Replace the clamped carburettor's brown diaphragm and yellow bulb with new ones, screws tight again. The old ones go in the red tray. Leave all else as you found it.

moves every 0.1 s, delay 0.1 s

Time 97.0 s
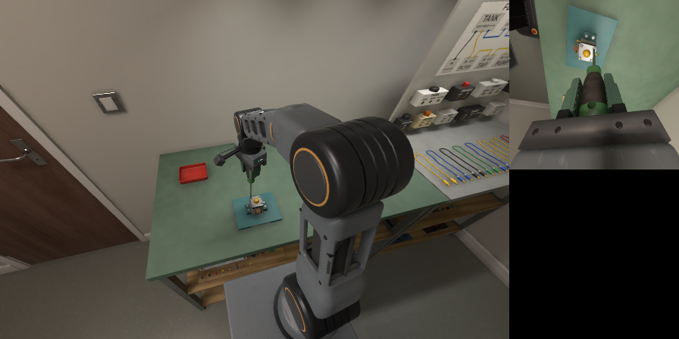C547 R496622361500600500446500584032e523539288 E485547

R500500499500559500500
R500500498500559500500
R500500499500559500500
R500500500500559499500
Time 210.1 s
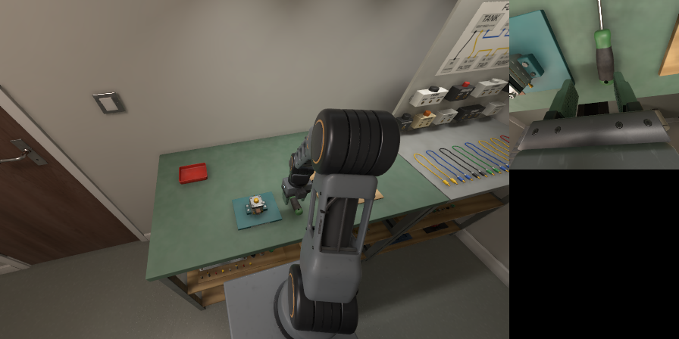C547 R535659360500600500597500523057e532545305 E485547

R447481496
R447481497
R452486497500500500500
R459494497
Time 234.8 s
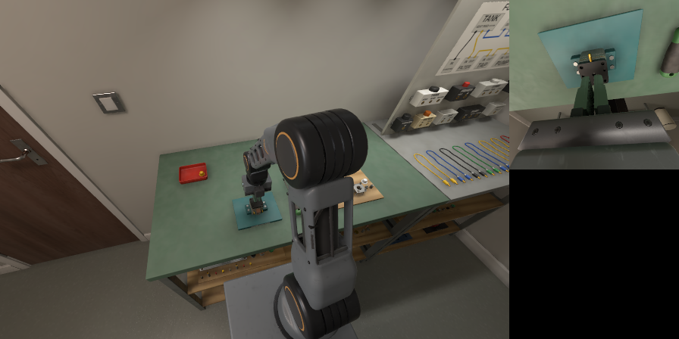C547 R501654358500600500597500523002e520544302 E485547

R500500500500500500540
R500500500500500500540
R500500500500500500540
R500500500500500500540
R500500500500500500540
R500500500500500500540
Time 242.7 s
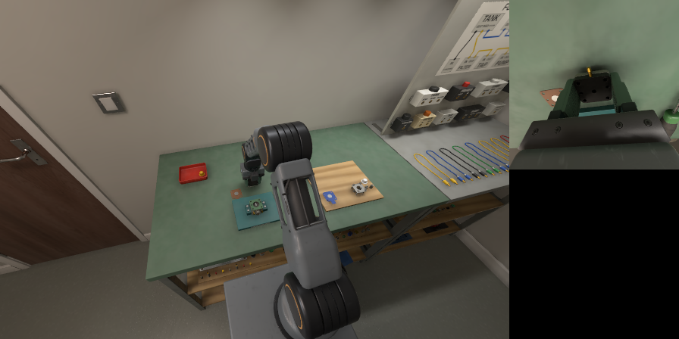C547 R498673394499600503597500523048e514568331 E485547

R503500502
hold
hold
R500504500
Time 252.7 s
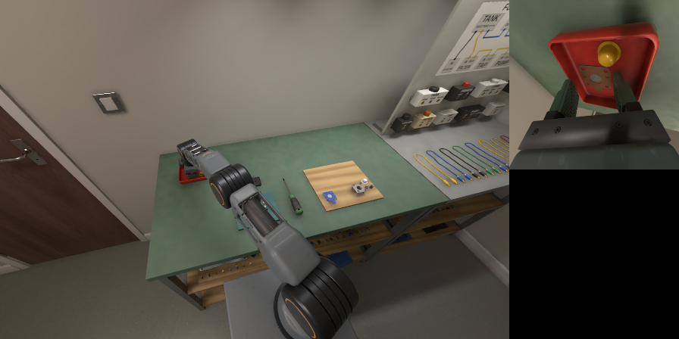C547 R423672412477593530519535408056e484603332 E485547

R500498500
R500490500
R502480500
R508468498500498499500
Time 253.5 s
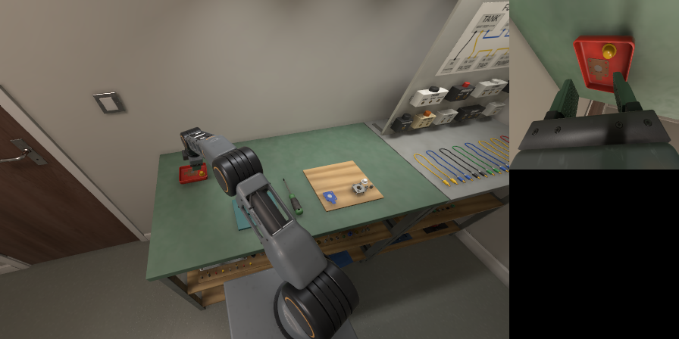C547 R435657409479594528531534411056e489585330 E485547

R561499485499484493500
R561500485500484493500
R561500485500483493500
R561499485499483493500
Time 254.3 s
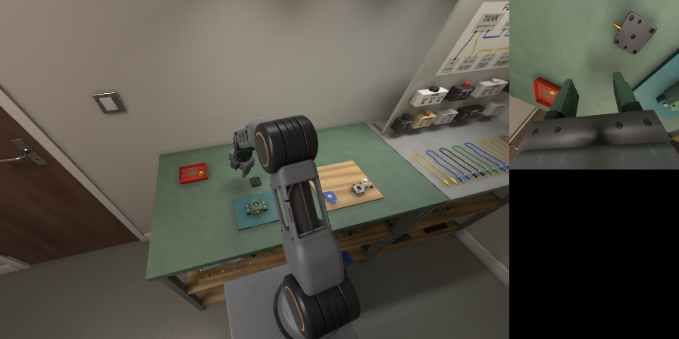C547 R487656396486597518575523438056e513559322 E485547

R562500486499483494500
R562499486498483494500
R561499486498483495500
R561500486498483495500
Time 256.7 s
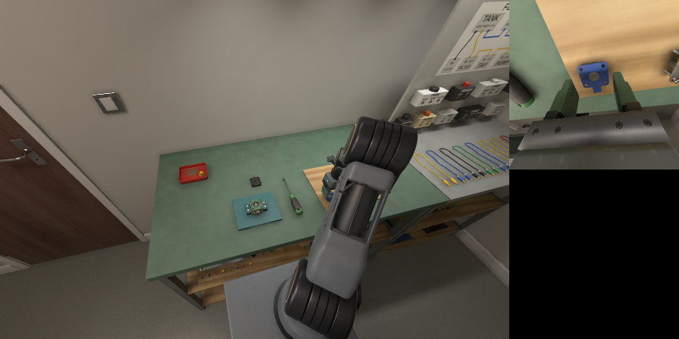C547 R581668372500600500597500523056e554558318 E485547

R500515500500500500500
R500508500
hold
R500500500
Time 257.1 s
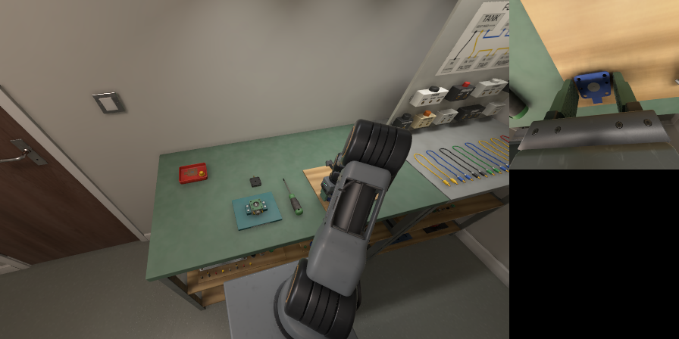C547 R581674372500600500597500523056e556561321 E485547

hold
R500500500500500500492
hold
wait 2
R500500500500500500492
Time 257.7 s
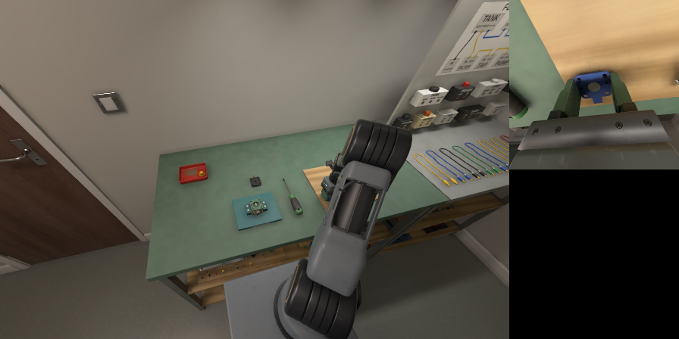C547 R581674372500600500597500523048e556561321 E485547

hold
hold
hold
R500490500
R499478500
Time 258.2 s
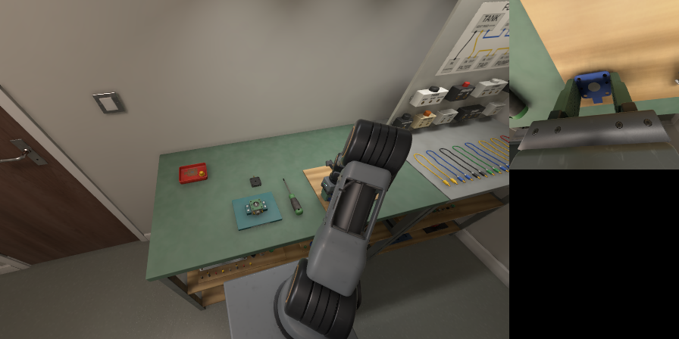C547 R581673372500600500597500523048e556561321 E485547

R495463499
R487457497
R468467494
R449484491
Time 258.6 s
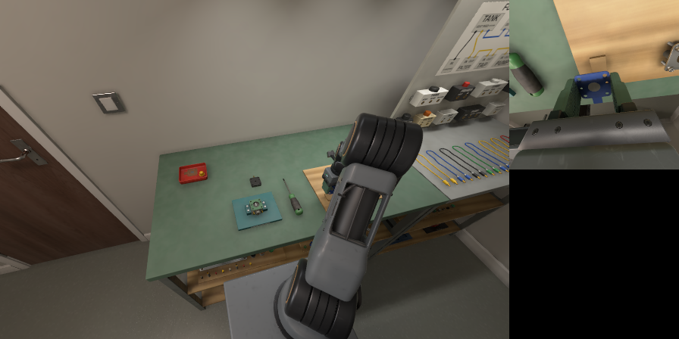C547 R577658371500600501597499523048e551554314 E485547

R439494489
R438497488
R438497488
R437498488
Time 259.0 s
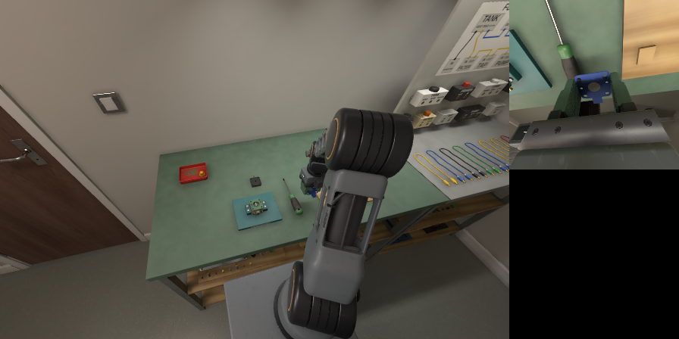C547 R552655367501600500597499523048e540547308 E485547

R437498488
R438498488
R438498488
R438499488
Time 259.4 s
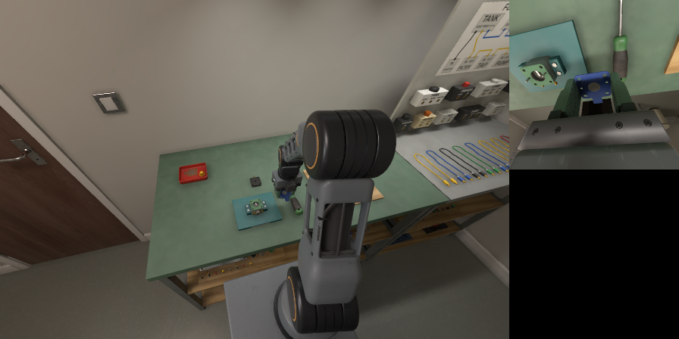C547 R525654362501600500597499523048e529544303 E485547

R442501489
R451505491
R470512495
R488517498
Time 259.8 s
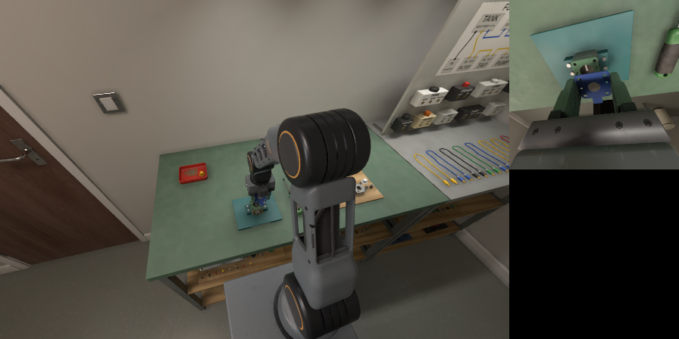C547 R502655358500600500597500523048e521544302 E485547

R498513500
hold
hold
R500500500
hold
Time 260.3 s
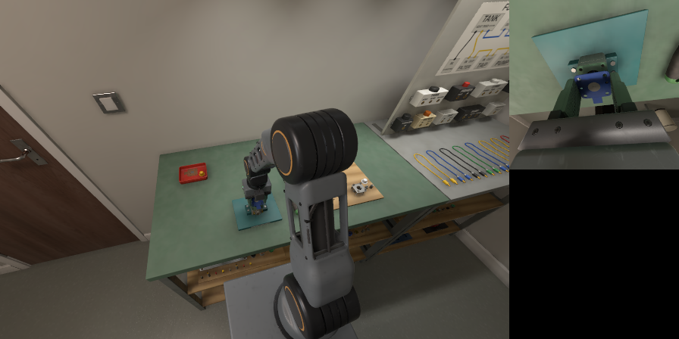C547 R501659358500600500597500523048e519546305 E485547

R500503500
R500505500
R500506500
R500505499500499500500
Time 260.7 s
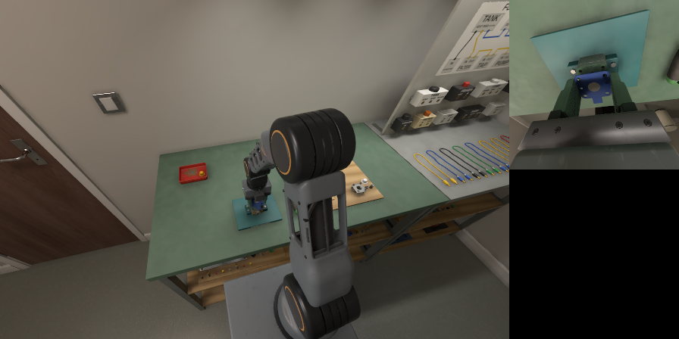C547 R501660358500600500597500523048e518546306 E485547

R500505499
R500506500
R500506500
R500505500
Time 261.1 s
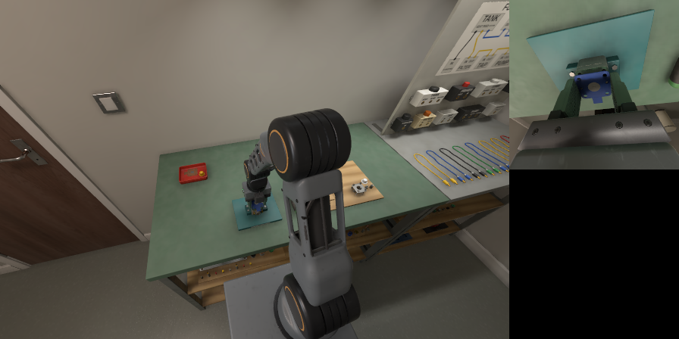C547 R501663358500600500597500524048e518547307 E485547

R500505500
R500504500
hold
hold
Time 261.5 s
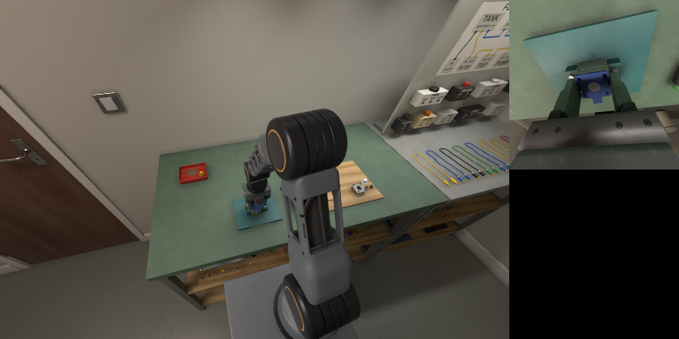C547 R501665358500600500597500524048e517548309 E485547

R500500500500500500510
R500500500500500500508
hold
hold
hold
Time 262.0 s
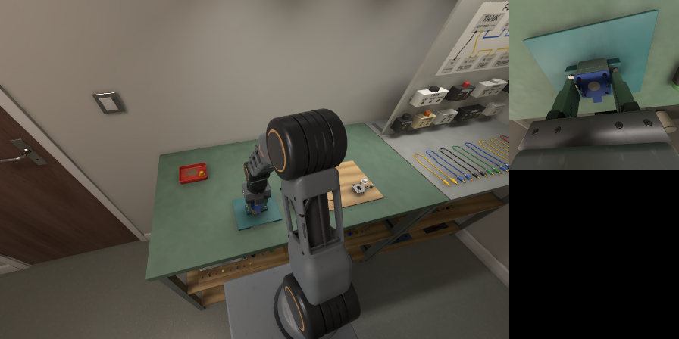C547 R501665358500600500597500524056e517548309 E485547

hold
hold
R500493500
R500484501
R500477508
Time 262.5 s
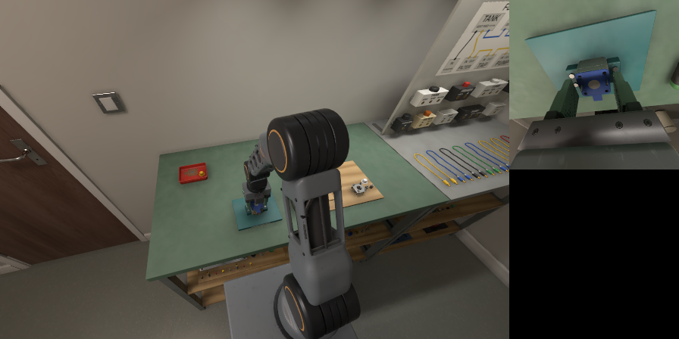C548 R501663358500600500597500524056e517548308 E485547

R500473519
R500482534
R499495548
R499503555
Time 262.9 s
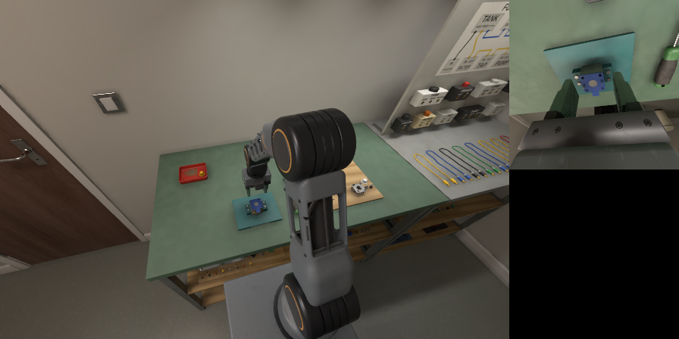C547 R501654369500600500597500524056e519547307 E485547

R499505556500501500500
R500507549
R500511541
R500515526
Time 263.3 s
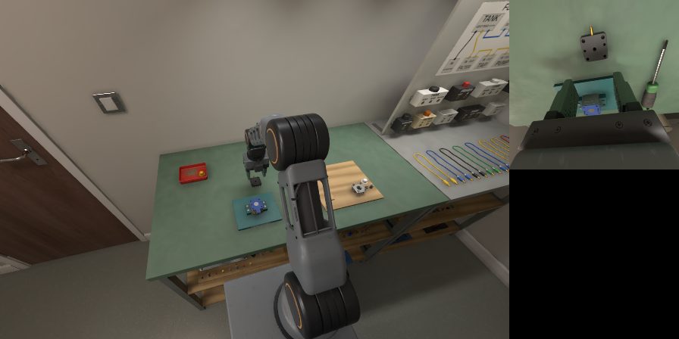C547 R501656391500600499597500523056e517557322 E485547

R500517510
R500512501
R500505499
hold
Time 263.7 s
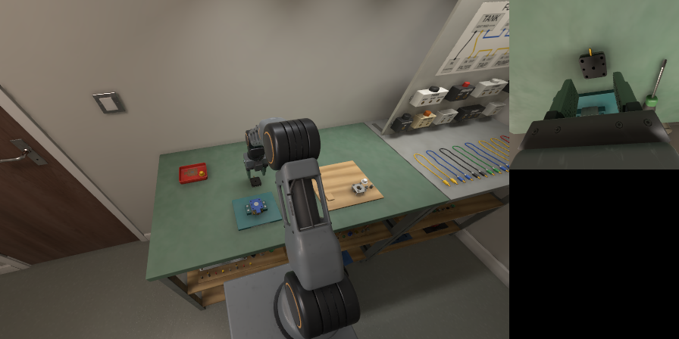C547 R501662395500600500597500523056e517564328 E485547

hold
R500509500
R499519500
R499526500
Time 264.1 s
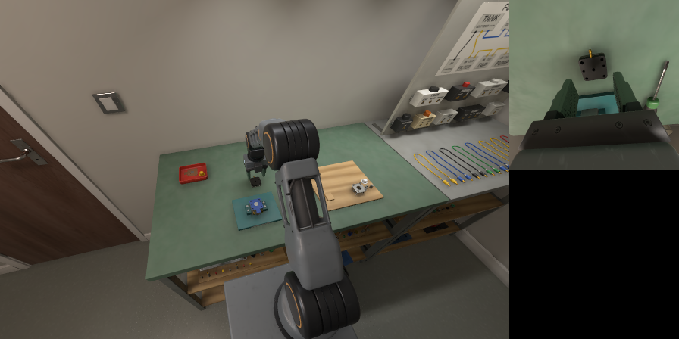C547 R501665395500600500597500523056e517564329 E485547

R500528501
R500524500
R500518500
R500509500
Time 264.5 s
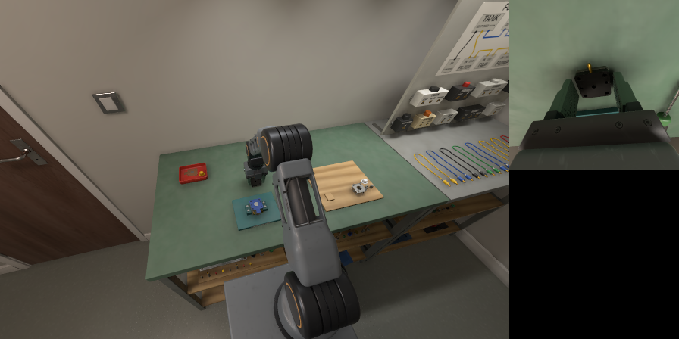C548 R501675395500600500597500523056e515570333 E485547

hold
hold
R500500500500501499492
hold
R500500500500500500500
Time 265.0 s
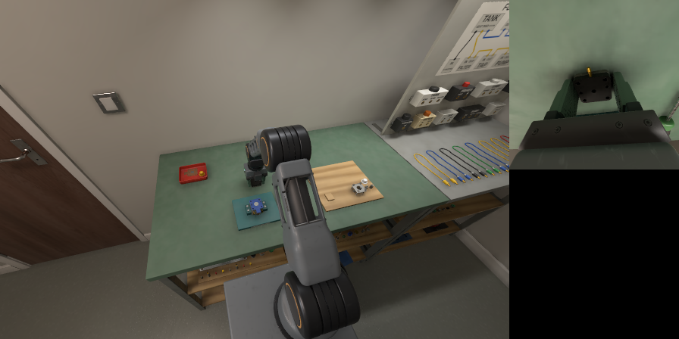C547 R501677396500600500597500523056e515571334 E485547

hold
R500500500500500500492
hold
hold
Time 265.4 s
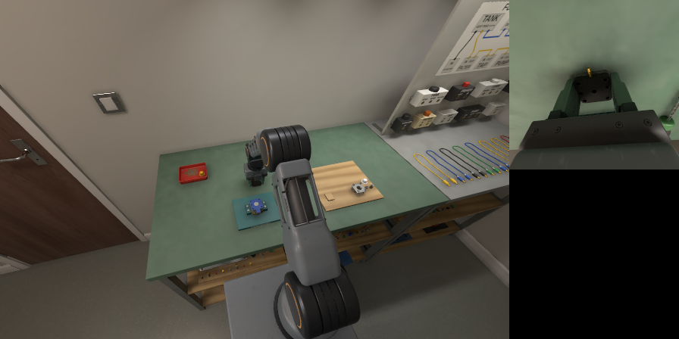C547 R501677396500600500597500523048e515571334 E485547

hold
R500491500
R500481500
R500468500
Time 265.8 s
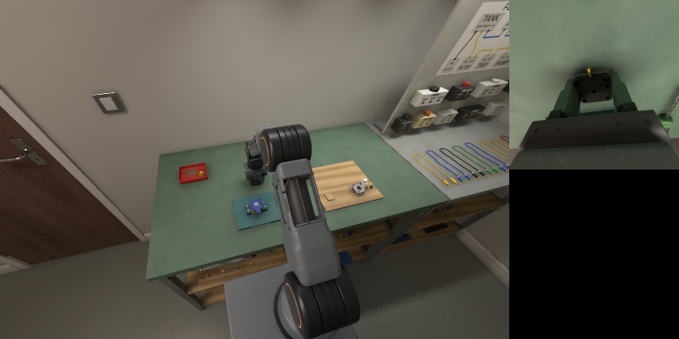C548 R501674395500600500597500523048e515571333 E485547

R500458498
R500453491
R501456481
R501472464500499500500
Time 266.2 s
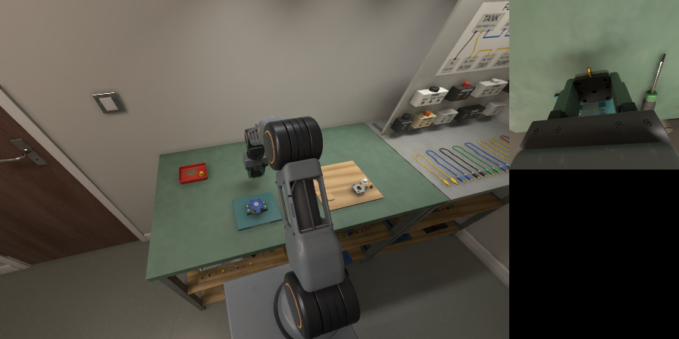C547 R501657393500600500597500523048e517562326 E485547

R501489450
R500498444
R501501444499499500500
R501505450
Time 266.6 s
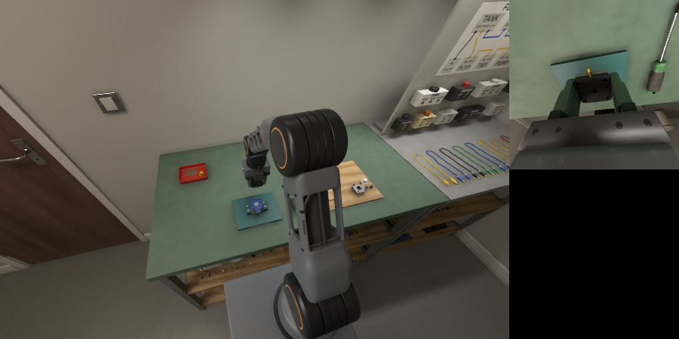C547 R501652372500600501597500524048e519549311 E485547

R501509460
R500514477
R500516492
R500511499
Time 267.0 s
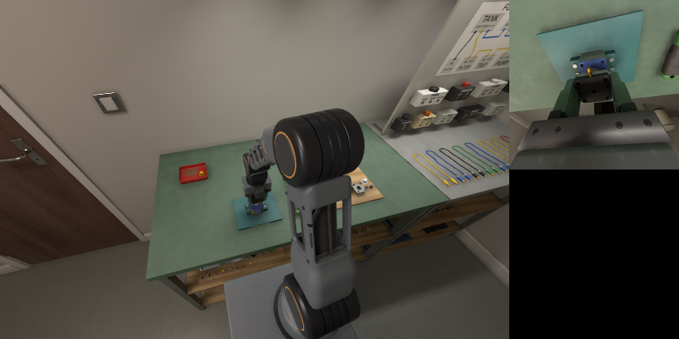C547 R501656358500600500597500525048e519544303 E485547

R500504500
hold
hold
hold
R500502500
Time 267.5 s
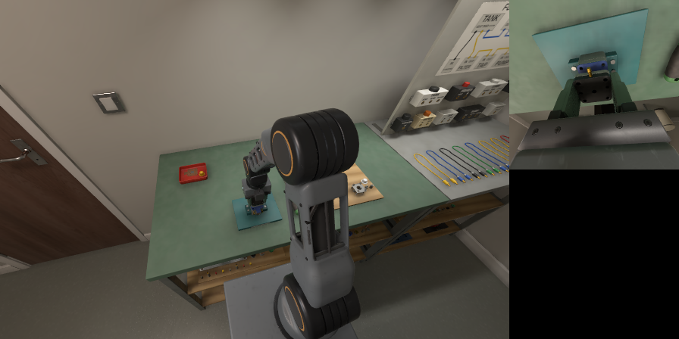C547 R501658358500600500597500524048e519545304 E485547

R500504501
R500505501
R500505501
R500506500
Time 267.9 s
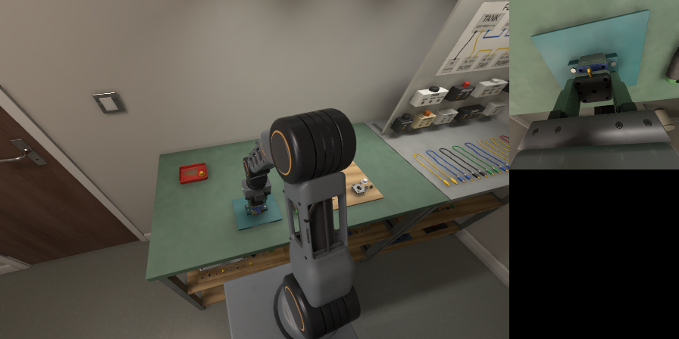C547 R501660358500600500597500524048e518546306 E485547

R500506500
R500506500
R500505500
R500505500
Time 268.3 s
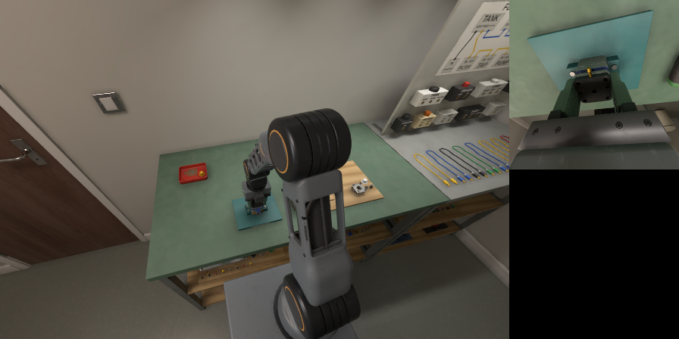C547 R501662358500600500597500524048e518547307 E485547

hold
R500501500
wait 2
R500500500500500500510
R500500500500500500508
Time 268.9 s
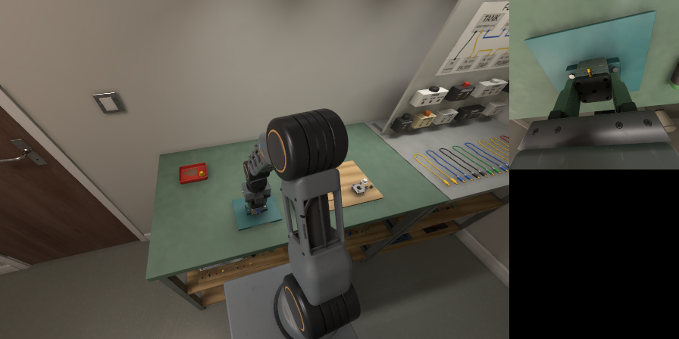C547 R501664358500600500597500524048e517548308 E485547

hold
hold
R500496500
R500487500
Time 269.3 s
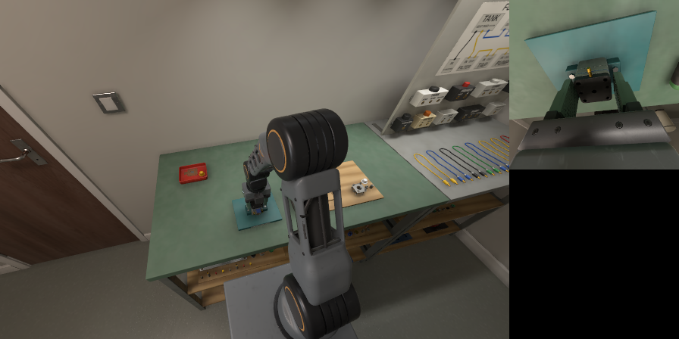C547 R501664358500600500597500524056e517548308 E485547

R506478502
R521474506
R537478511500499500500
R551489515
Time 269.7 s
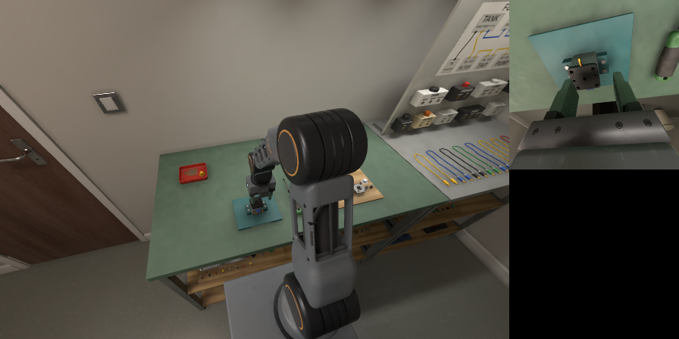C547 R507655360500600500597500525056e521545303 E485547

R559499517500499500500
R562503518500499500500
R563502518500499500500
R563502518500498499500
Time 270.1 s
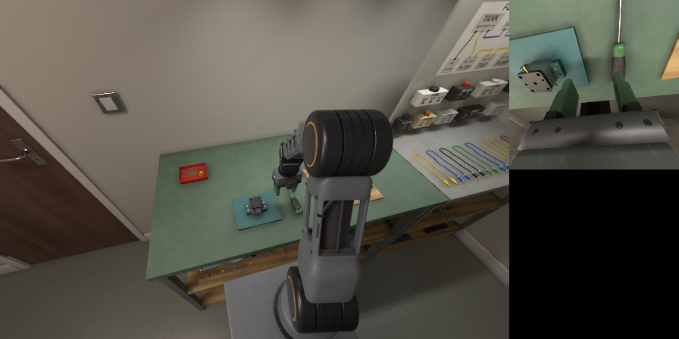C547 R532653366499600500597501526056e530545305 E485547

R562502518
R562503518500499499500
R563503518500499500500
R563503518500499500500
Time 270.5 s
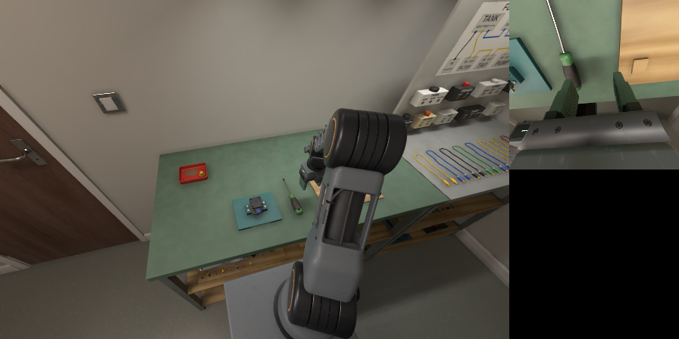C547 R559654374499600500596501528056e540549311 E485547

R563502519500499499500
R562502519500498499500
R562503518
R563503518
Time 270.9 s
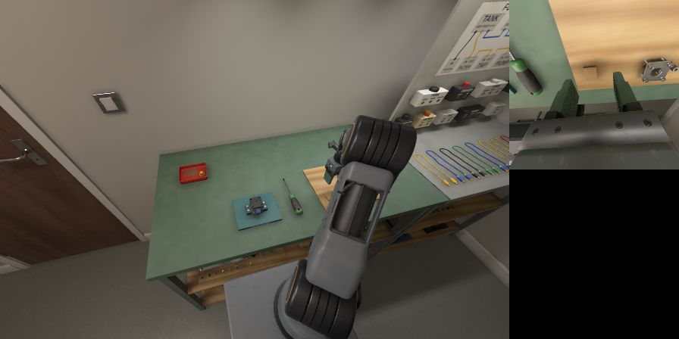C547 R586654381499600500595501530056e553557318 E485547

R563503519500499499500
R562503519
R560504518501498499500
R556506517
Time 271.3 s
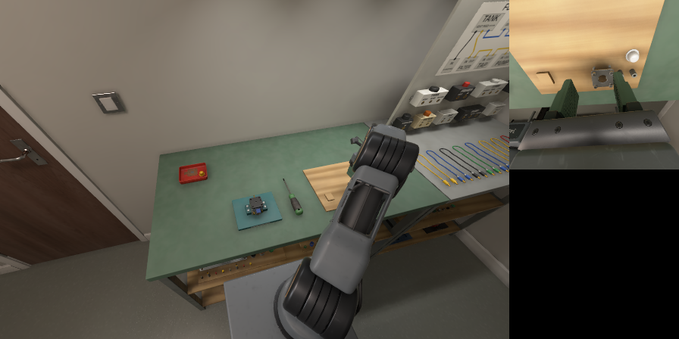C547 R613655388500600499595501531056e566571324 E485547

R544511513
R523518507500500500500
R507519503
hold
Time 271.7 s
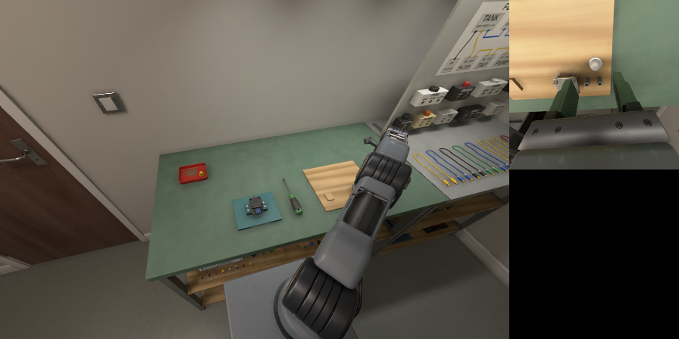C547 R628660392499600500595501533056e576590328 E485547

R500503501
hold
hold
R500508501500500500492
R500516501
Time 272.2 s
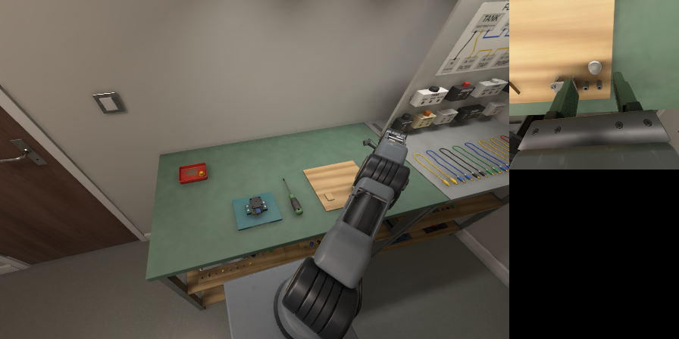C547 R628662393500600500595500533056e577592329 E485547

R500521501
R501521501
R500519500
R500515500500499499492
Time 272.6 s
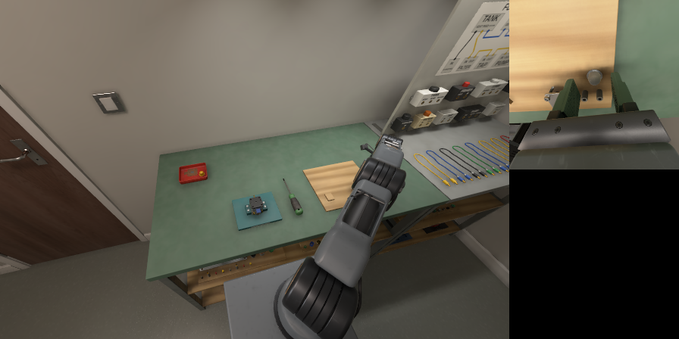C547 R628670393500600500595500533048e578597330 E485547

R500508500
R500503500500500500492
R500500500
R500500500500500500496
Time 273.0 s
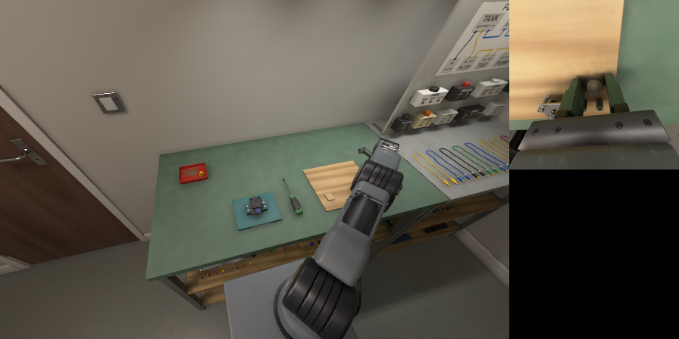C547 R628674393500600500594500533032e578599330 E485547

R500499500500500500492
R500500500500500500492
R500500500500500500491
hold
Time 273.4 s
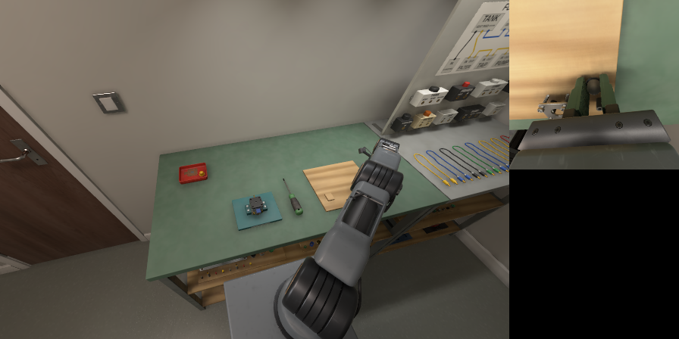C547 R628674393500600500594500533020e578599330 E485547

hold
R500500500500500500495
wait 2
R500490500
R499479500
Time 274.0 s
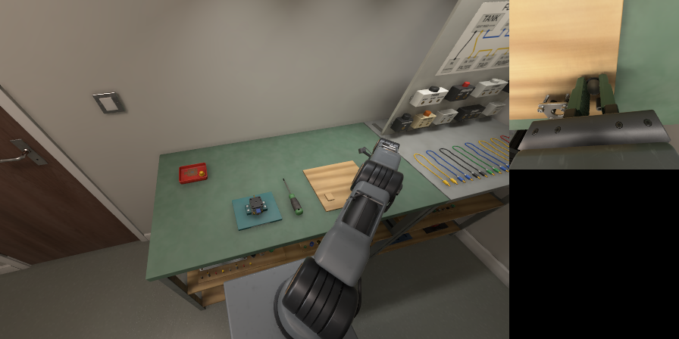C547 R628674393500600500594500533019e578599330 E485547

R493467498
R483462495
R466470491
R450484486
